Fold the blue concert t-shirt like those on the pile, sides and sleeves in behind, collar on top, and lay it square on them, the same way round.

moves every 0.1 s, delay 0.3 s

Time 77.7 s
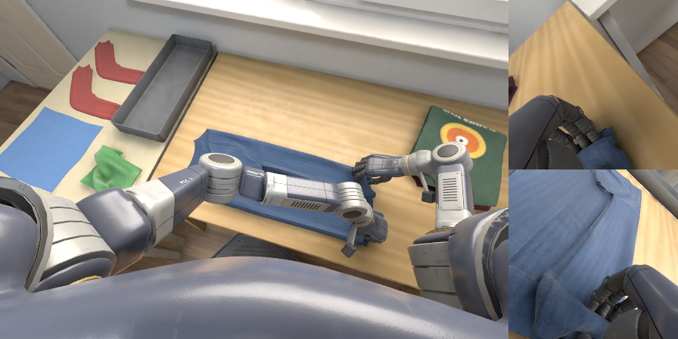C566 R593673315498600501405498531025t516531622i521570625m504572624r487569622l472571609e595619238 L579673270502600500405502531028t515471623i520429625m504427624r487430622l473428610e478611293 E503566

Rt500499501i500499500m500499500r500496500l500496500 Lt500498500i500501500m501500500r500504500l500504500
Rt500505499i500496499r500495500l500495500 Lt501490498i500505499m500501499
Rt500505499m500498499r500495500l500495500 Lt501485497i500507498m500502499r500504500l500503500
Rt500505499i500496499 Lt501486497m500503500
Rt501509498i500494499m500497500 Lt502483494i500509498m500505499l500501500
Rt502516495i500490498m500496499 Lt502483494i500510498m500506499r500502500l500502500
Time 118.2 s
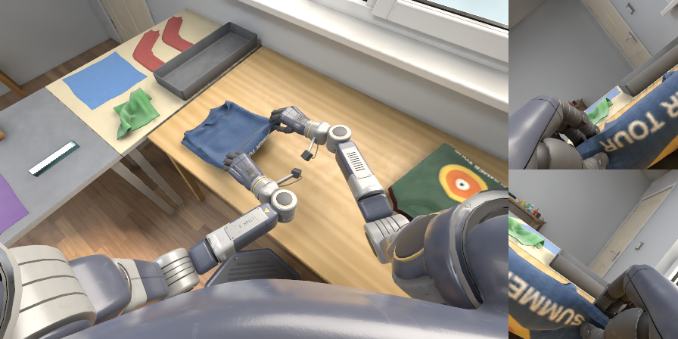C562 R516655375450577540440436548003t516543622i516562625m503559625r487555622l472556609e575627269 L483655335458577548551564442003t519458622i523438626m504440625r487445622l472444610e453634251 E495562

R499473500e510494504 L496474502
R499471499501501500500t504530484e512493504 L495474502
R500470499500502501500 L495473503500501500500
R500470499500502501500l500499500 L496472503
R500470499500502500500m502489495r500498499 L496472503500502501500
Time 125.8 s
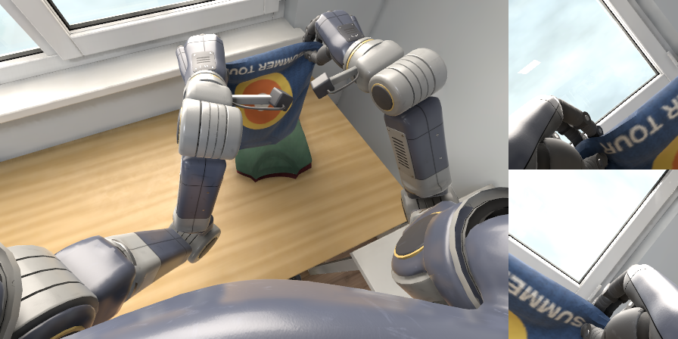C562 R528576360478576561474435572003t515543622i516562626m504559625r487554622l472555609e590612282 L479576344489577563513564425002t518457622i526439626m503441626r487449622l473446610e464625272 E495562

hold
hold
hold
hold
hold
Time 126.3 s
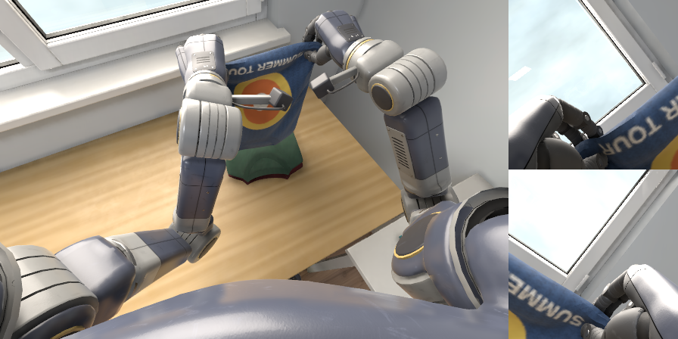C562 R528576360478576561474435572003t515543622i516562626m504559625r487554622l472555609e591612283 L479576344489577563513564425002t518457622i526439626m503441626r487449622l473446610e464625272 E495562

hold
hold
hold
hold
hold
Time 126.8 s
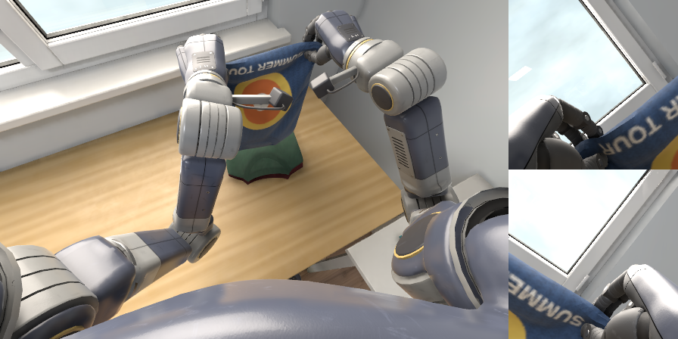C562 R528576360478576561474435572003t515543622i516562626m504559625r487554622l472555609e591612282 L479576344489577563513564425002t518457622i526439626m503441626r487449622l473446610e464625272 E495562

hold
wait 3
R500499494499501500500 L500500495499501500500
R501500490498501499500 L501500492498501500500
R503500487498502499500 L502500490498502500500
R503500486497502499500 L502500489497502499500
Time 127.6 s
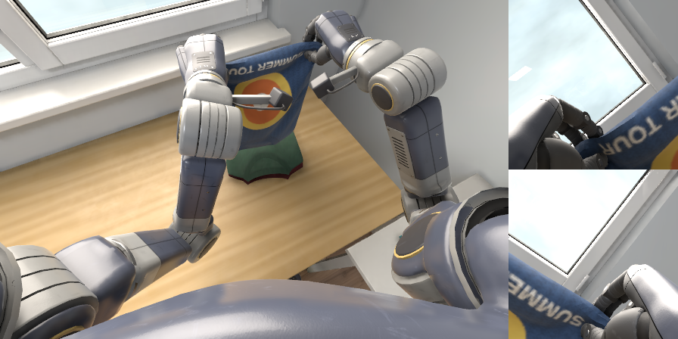C562 R528576360478576561474435572003t515543622i516562626m504559625r487554622l472555609e591612283 L479576344489577563513564424002t518457622i526439626m503441626r487449622l473446610e464625272 E495562

R503500484496502499500 L502500488496502499500
R504500483496503499500 L502500488496502500500
R504500482496503499500 L503501487496503500500
R504501482496503499500 L504501486496503499500
R504501481496503498500i504476490 L503501485496503499500
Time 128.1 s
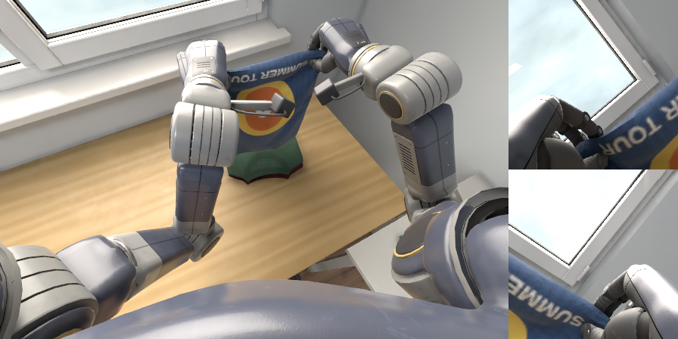C562 R530577353481580557476440576003t515543622i516562626m504559625r487554622l472555609e592612282 L480577339492580559511560420002t518457622i526439626m503441626r487449622l473446610e466624272 E495562

R504500481496503498500e507491504 L503501486495503500500
R504500481495503499500 L503500486495503500500
R505501482495503499500 L504500486496502500500
R504501482496502499500 L503501486496502499500t502468482
R504500483496502498500 L502501487496503499500e511496499
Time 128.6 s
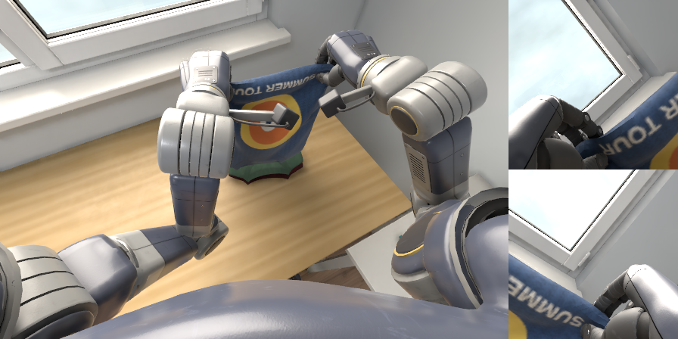C562 R533578343486584552479447582003t515543622i516561626m504559625r487554622l472555609e594609283 L483578331495585553506553415002t518457622i526439626m503441626r487449622l473446610e469623273 E495562

R503500484496502498500 L502500488496503500500e513496497
R503500485497502499500 L502500489496502500500i493524490e511496496
R503500487497502499500 L502500491497501500500e509497496
R502500490497502499500 L501500492498501500500i492523490e508498497
R500500494 L500500495t502467481i488520491m501513494l500501500e505499498
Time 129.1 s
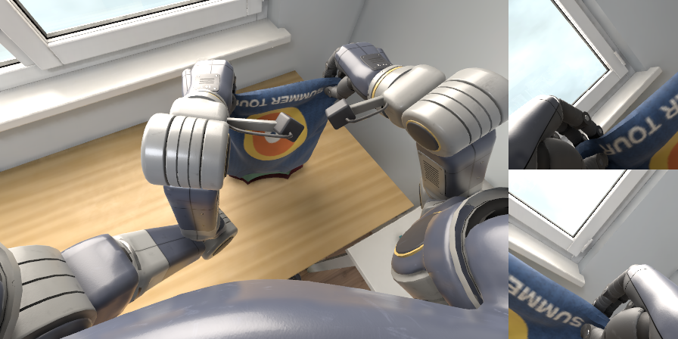C562 R536578334490588546481453586003t515542622i516561626m504559625r487554622l472555609e596605286 L485578325498589546503546411002t518457623i526440626m503441626r487449622l473446610e474621273 E495562

Lr500501500
Lt504468482i495524489
hold
Li503527489
hold
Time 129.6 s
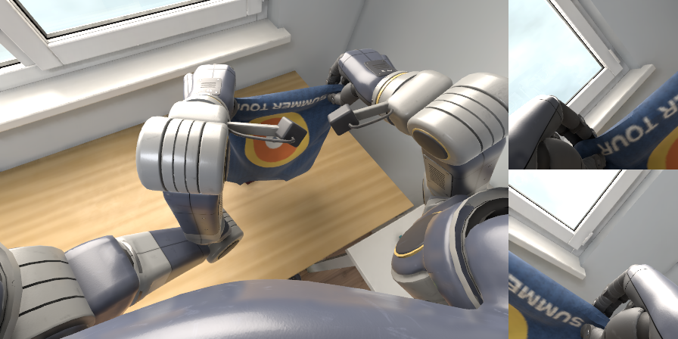C562 R537579331492590543483456588003t515542622i516561625m504559625r487554622l472555609e597603287 L486579322499590544502544410001t516457622i517438627m503443625r487449622l473447610e477620271 E495562

hold
hold
hold
hold
hold
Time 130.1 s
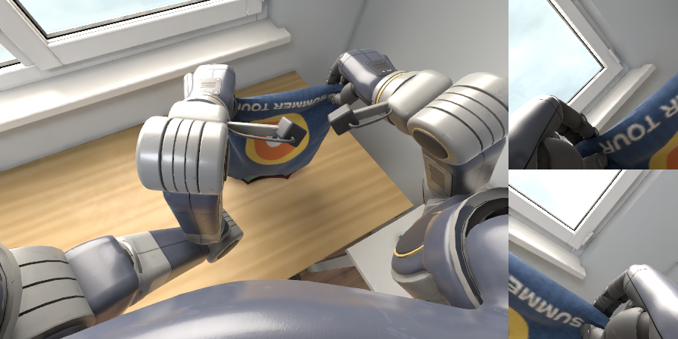C562 R537579331492590543483456588003t515542622i516561625m504559625r487554622l472555609e597603287 L486579322499590544502544410001t518456622i521438627m503443626r487449622l473447610e477620271 E495562

hold
hold
hold
hold
hold
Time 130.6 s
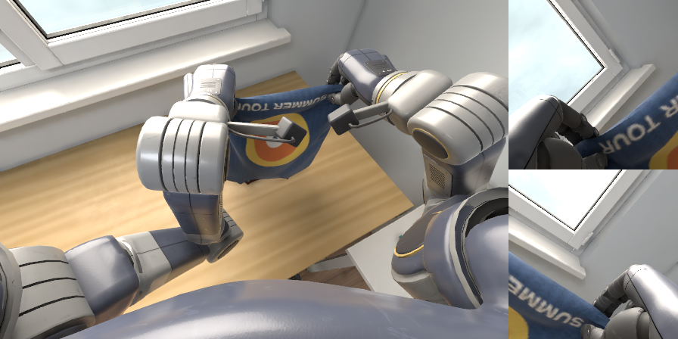C562 R537579331492590543483456588003t515542622i516561625m504559625r487554622l472555609e597603287 L486579322499590544502544410001t518456622i521438627m503443626r487449622l473447610e477620271 E495562

hold
hold
hold
hold
hold
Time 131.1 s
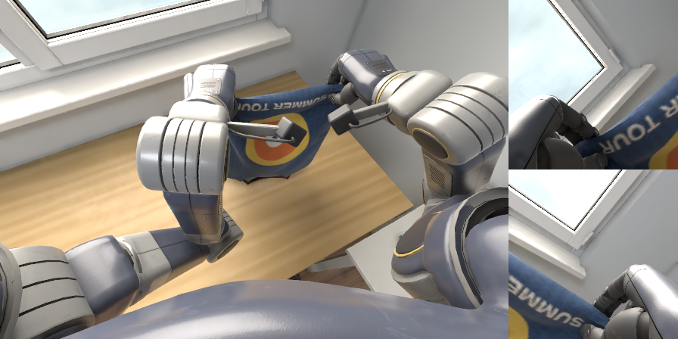C562 R537579331492590543483456588003t515542622i516561625m504559625r487554622l472555609e597603287 L486579322499590544502544410001t518456622i521438627m503443626r487449622l473447610e477620271 E495562

hold
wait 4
R499504500 L499505500
R499510502 L500510501e495509487
R499512503 L499513503e495511483
R499512504 L499513504e491510485
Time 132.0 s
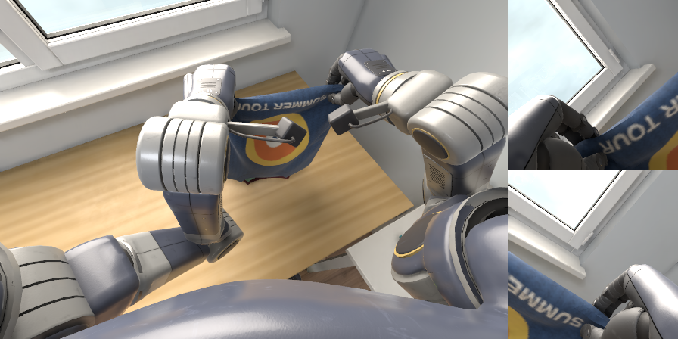C562 R537579331492590543483456588003t515542622i516561625m504559625r487554622l472555609e597603287 L486579322499590544502544410001t518456622i521438627m503443626r487449622l473447610e477620271 E495562

R499513506 L499513506
R499513507 L498513507
R498513509 L497514509499500499500
R497512512499500500500 L497513512
R497513514 L497513514499500500500
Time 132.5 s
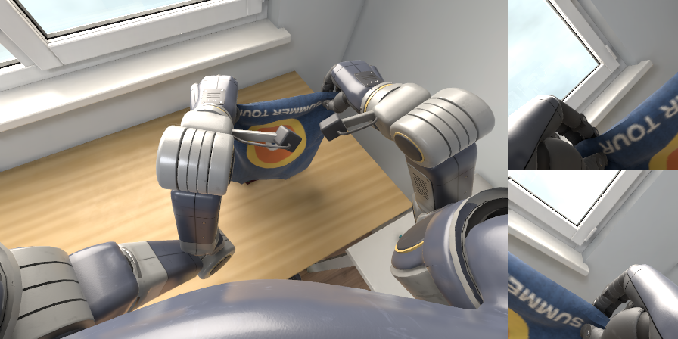C562 R537587334492590543483456588003t515542622i516561625m504559625r487554622l472555609e594611279 L486586326499590544502544410001t518456622i521438627m503443626r487450622l473447610e472625264 E495562

R497513515e496505493 L496513515
R497513516499500499500e497504497 L496513516499500500500
R496513517e496503499 L496514517499500500500
R496515517499500500500 L496515517499500500500
R496516517498501500500 L496515517499500500500
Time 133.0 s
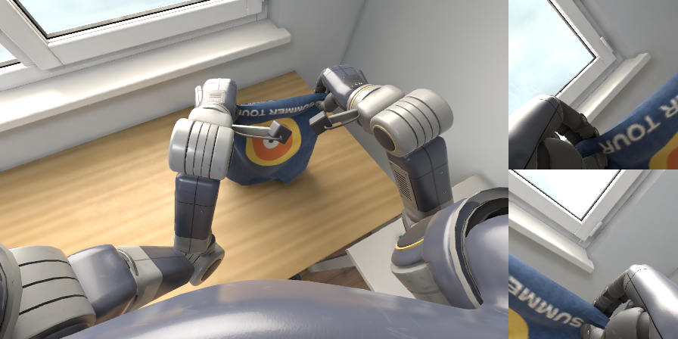C562 R536594342492591541482458589003t515542622i516561625m504559625r487554622l472555609e591617273 L485594333499591542502542409001t518456623i521438627m503443626r487450622l473447610e467628261 E495562

R496516517498501500500 L496515517498500500500
R496516517498500500500 L496517517498500500500
R497517517498500499500 L496517517498500499500
R496517517498500499500 L496517517498500499500
R496517517498500500500 L495517517498500500500
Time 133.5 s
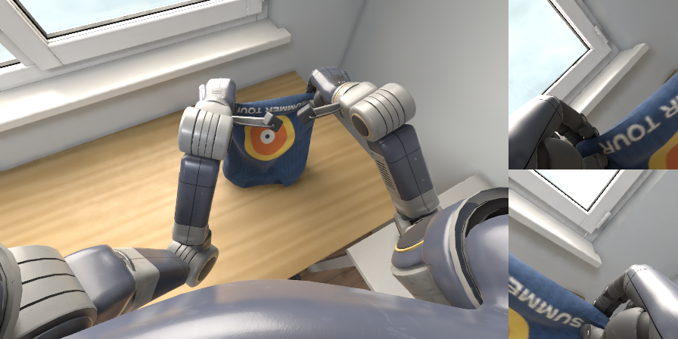C562 R534604353493592538482462591003t515542622i516561625m504559625r487554622l472555609e588619273 L483604345499592538502538408001t518456623i521438627m503443626r487450622l473447610e463630260 E495562

R496517518498500500500 L495518518498500500500
R496518519498500499500 L496518518498500500500
R497518519498501499500e500496509 L496518518498500500500
R497517518498501500500 L496518519497500500500
R496517518497500500500 L496518519497500500500
